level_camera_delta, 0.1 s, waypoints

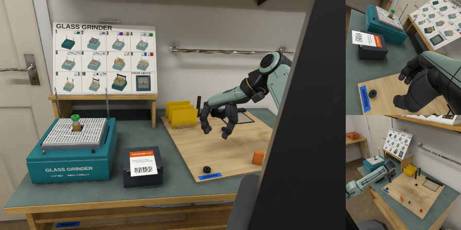R 161 361 632, -2 100 0, -84 -2 54, 40, tips 20 27 149, 31 85 150, 8 86 150, -13 48 80. Base. Camera 509, 2 44 90, 100 -5 0

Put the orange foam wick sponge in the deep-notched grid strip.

R579504506499482498501t500500500i500500500m500500500r500500500 B500500500
